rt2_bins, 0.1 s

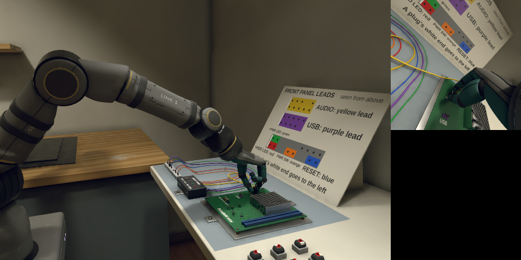R 636 -32 808, 11 -2 -99, 98 -18 11, 0, tips 11 32 104, 13 48 105, 5 37 59. Base. Camera 256 -660 1108, 33 92 -20, 94 -34 -2

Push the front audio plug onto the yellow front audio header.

0 128 128 128 128 128 128 225 128 128 128 128 129 128 128 128 129 128 128 128
